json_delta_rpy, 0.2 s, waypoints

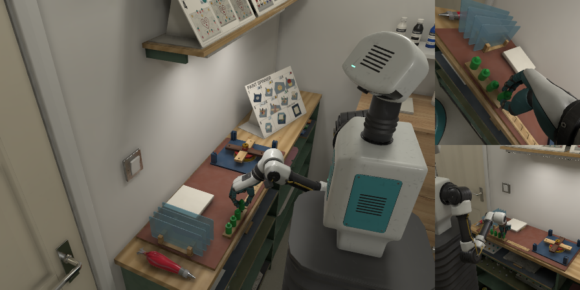R 345 -243 68, 0 0 -100, 98 22 0, 17, tips 15 31 124, 24 63 125, 6 62 125, -10 41 57, -21 41 52. Base. Camera 139 734 970, 25 -81 -54, -96 -29 -1

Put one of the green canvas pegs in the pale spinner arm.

{"arm": {"position": {"x": -0.2, "y": -0.4, "z": 27.9}, "rotation": {"roll": 0.0, "pitch": 0.1, "yaw": 0.0}, "grip": 0.02, "thumb": {"thumb_x": 1.0, "thumb_y": 12.0, "thumb_z": -3.0}, "index": {"index_x": -1.0, "index_y": -7.0, "index_z": -2.0}, "middle": {"middle_x": 0.0, "middle_y": -6.0, "middle_z": -2.0}, "ring": {"ring_x": -0.8, "ring_y": 0.3, "ring_z": -0.6}, "little": {"little_x": 0.0, "little_y": 1.0, "little_z": -1.0}}, "base": {"forward": 0.0, "left": 0.1, "turn_left": 0.0}}
